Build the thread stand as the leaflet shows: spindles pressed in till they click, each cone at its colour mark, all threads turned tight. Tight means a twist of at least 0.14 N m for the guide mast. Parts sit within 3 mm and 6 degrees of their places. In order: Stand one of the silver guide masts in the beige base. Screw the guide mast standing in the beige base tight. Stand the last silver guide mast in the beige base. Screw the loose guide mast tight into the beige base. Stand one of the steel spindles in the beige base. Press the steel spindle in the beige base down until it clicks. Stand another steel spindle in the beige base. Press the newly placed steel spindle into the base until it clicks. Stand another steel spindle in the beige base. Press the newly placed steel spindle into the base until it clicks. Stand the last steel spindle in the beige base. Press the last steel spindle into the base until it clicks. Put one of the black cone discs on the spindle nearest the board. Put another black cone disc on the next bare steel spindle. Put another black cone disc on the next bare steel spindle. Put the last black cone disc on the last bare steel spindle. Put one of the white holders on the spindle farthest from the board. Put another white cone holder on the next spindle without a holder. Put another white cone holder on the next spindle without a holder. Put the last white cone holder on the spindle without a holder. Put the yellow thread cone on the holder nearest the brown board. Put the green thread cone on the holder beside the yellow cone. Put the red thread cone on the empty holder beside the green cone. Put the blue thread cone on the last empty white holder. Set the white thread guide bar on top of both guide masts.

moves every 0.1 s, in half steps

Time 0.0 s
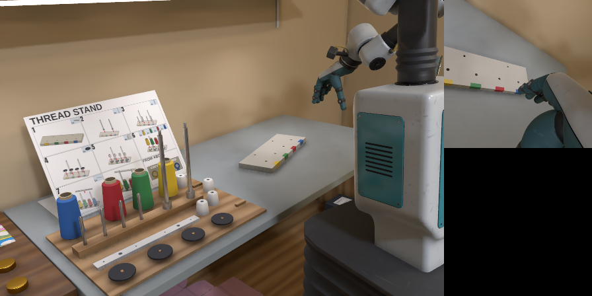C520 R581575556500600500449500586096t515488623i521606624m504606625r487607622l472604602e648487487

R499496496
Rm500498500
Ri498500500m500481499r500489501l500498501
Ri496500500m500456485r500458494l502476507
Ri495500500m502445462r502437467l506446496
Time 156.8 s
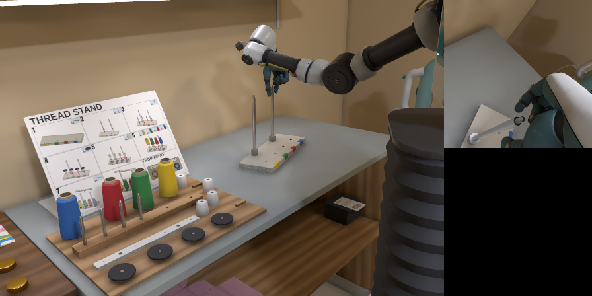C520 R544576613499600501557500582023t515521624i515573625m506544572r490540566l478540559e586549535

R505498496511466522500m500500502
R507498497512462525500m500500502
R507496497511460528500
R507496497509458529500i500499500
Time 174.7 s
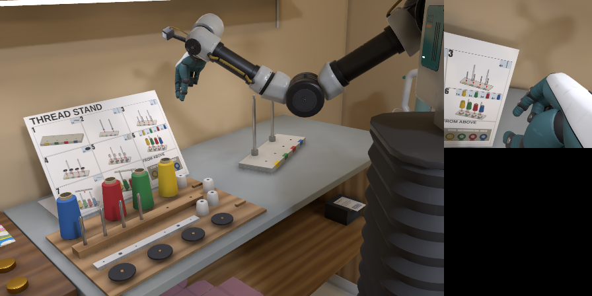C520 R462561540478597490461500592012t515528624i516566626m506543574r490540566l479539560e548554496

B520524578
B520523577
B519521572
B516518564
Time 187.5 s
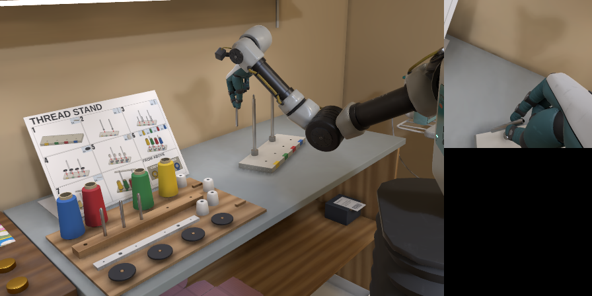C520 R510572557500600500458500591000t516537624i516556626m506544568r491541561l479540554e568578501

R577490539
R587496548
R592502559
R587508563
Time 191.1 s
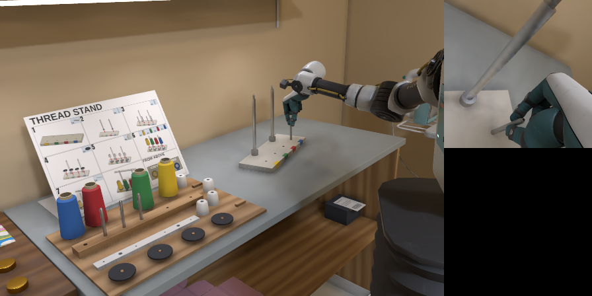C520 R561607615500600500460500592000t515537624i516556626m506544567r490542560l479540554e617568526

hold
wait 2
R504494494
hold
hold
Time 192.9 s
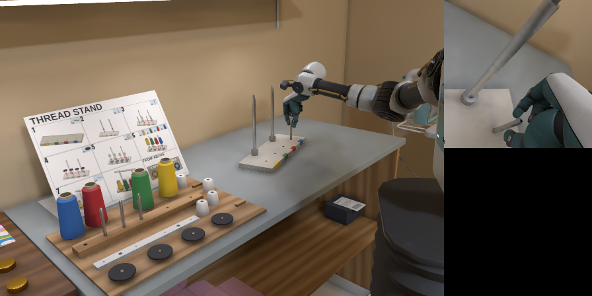C520 R561607614500600500460500592008t515530625i515564625m507543572r490540564l478539558e619568526

R482490481i500499500m500500502r500500502
R480496471m500501502
R487504466
R498514473
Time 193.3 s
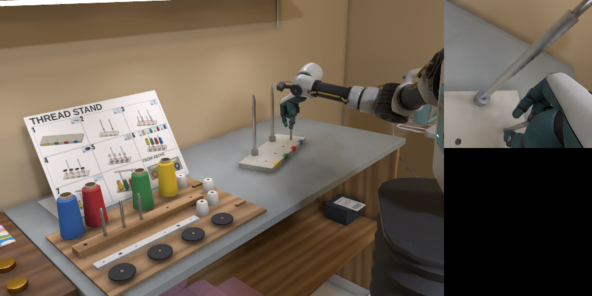C520 R558608610500600500460500592008t515530625i515563625m507544574r490540566l478539559e620569525

R502518484
R503518492
R500514496
R501512497
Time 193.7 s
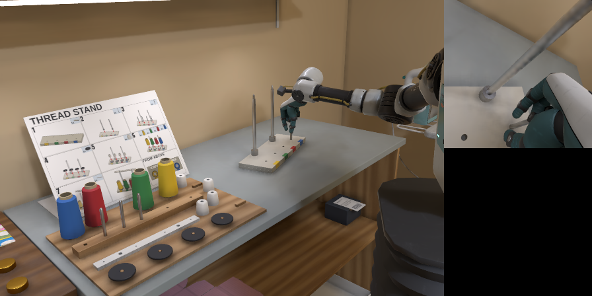C520 R558611609500600501460499592008t515530625i515563625m507544574r490540565l478539559e622570525

R502514495
R502518495
R502522495m499500501r500501501
hold
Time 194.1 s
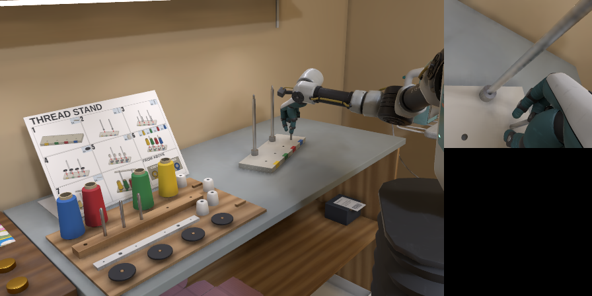C520 R558612609500600502460498592008t515530625i515563625m506544573r490540565l478539559e621571524

R501520497496500500500r499500502
R500516496
hold
hold
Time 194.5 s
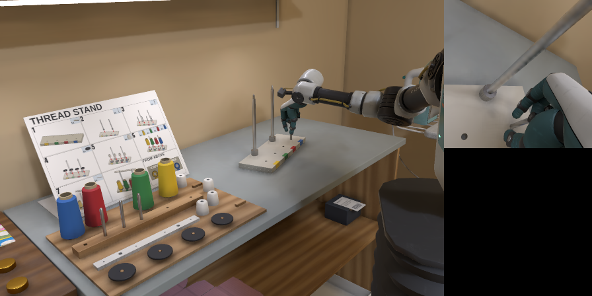C520 R558612609500600502460498592008t515530625i515563625m506544574r490540565l478539559e621572524

R500498496t500498500i500503500r500500502
R500476496m501500502
R500448496
R501422497t500499500i499502500
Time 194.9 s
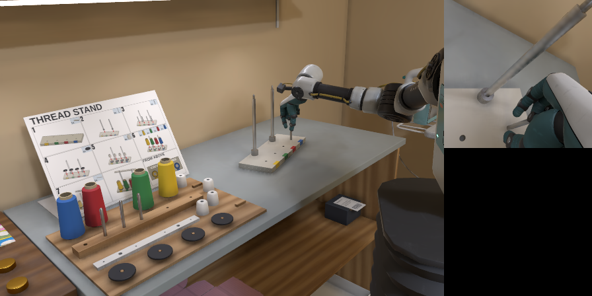C520 R558609609500600500460500592011t515528625i516565625m506544575r490540567l478539559e622569525

R502424495m500500499r500500499
R502442493
R502474482
R500500468500502500500
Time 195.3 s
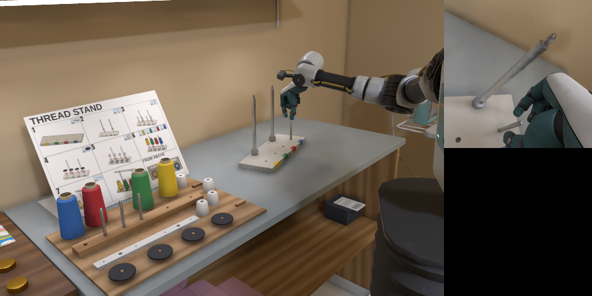C520 R558598607500600500460500592012t515528625i515566625m507544575r490540566l478539559e624564527

R495524444500506500500
R486534420500508500500
R472538395500508500500
R459538379
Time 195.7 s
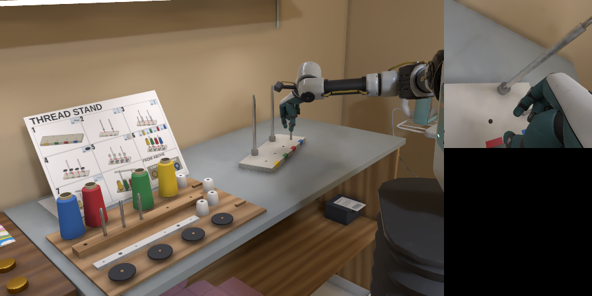C520 R554605591500600501465499594012t515528625i515566625m507544575r490540566l478539559e635555528

R447532375
R436524375498496501500
R425512379498490501500
R420504383500484500500
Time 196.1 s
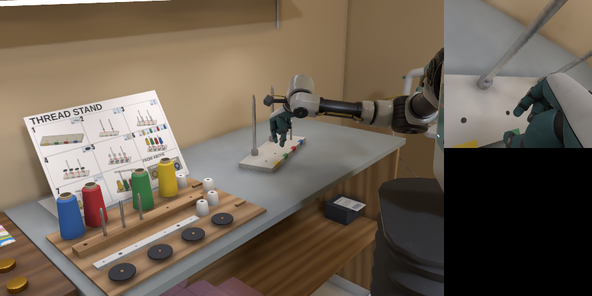C520 R542610568500600500462500592012t515528625i515566625m507544575r490540566l478539559e629577521

R415498385500480500500
R413494388499476498500
R410488389499472498500
R407486393500468500500
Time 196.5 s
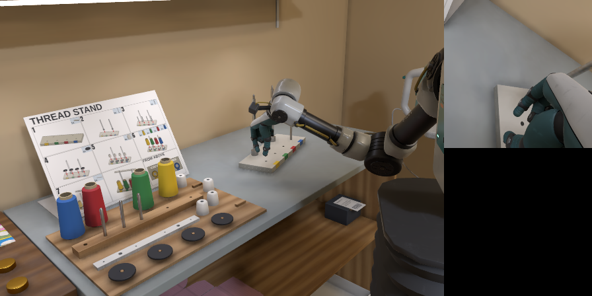C520 R524609546500600500447500585012t515528625i515566625m507544575r490540566l478539559e606599503

R406482395500466500500
R406480397500466500500
R405478400500464500500
R403478400500462500500
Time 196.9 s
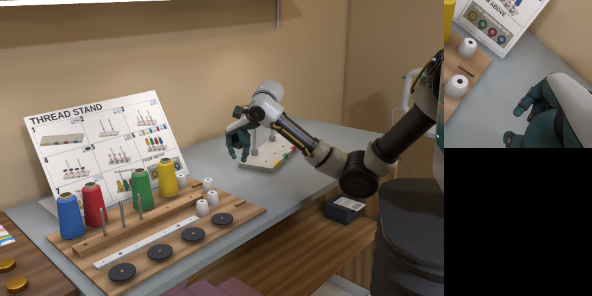C520 R508606529500600500430500572012t515528625i515566625m507544575r490540566l478539559e584604483

R403476400500460500500
R403474400500460500500
R404476402498460501500
R402476403498460501500
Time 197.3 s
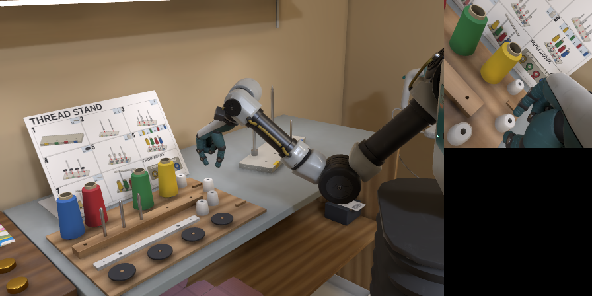C520 R486601507501600500412501547012t515528625i515566625m507544575r490540566l478539559e566599467

R400476402501462502500
R400474402501462502500
R398474404501464502500
R400476408500464500500
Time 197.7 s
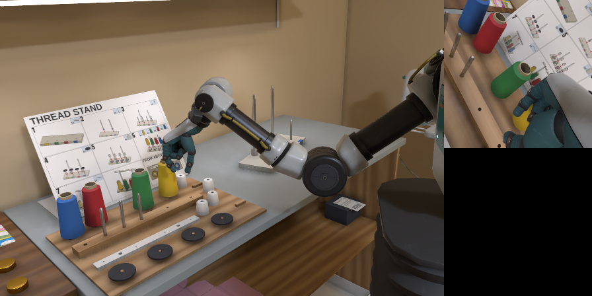C520 R466597489501600500403500524012t515528625i515566625m507544575r490540566l478539559e554589456

R401478412498464501500
R409482420499466503500
R423490434499470503500
R438500447501476502500
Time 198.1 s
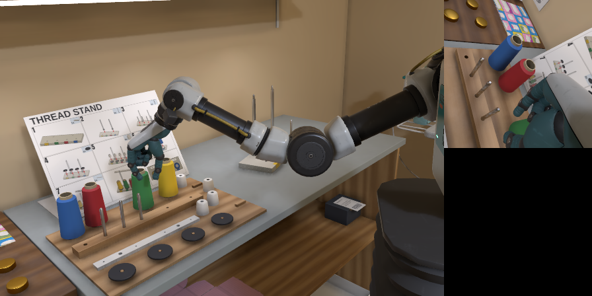C520 R450595475501600500400501503012t515528625i515566625m507544575r490540566l478539559e544574452

R461508466501482502500
R479514480499488503500
R493510494
R499504498
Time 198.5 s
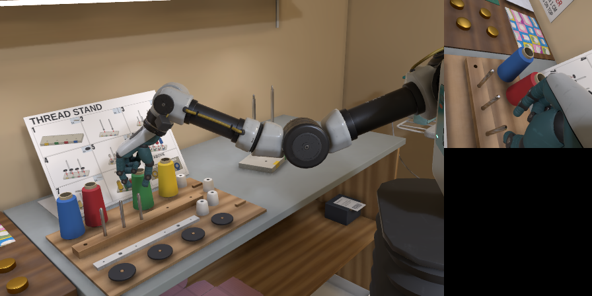C520 R444597470500600500400500494012t515528625i515566625m507544575r490540566l478539559e541569452

hold
hold
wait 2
R500498500
R501498502
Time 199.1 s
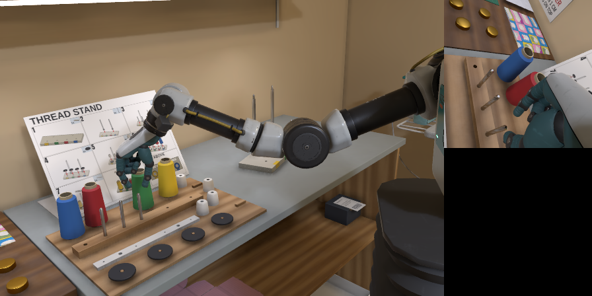C520 R444597471500600500400500494012t515528625i515566625m507544575r490540566l478539559e541569452

hold
hold
hold
R503512497
R503528497
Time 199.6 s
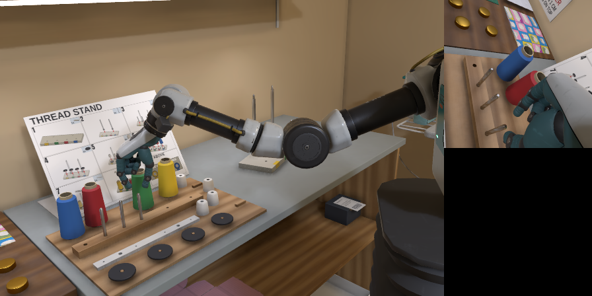C520 R444598471500600500400500494012t515528625i515566625m507544575r490540566l478539559e542570452

R503544497
R501546497t500501500i500499500
R501540497t501506499i501496499m500500499r500500499
R501526497t500502500i500497500
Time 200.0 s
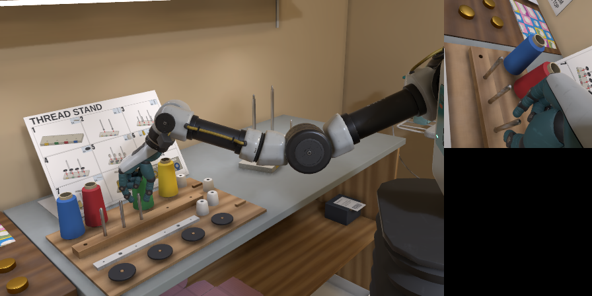C520 R444608471500600500400500494008t515531624i516564625m507544574r490540566l478539559e543573452

R501510497t500504499i500497499
Rt500499500i500500501
Rt500503499i500498499
Rt500503501i500498501m500500501
Ri500496500
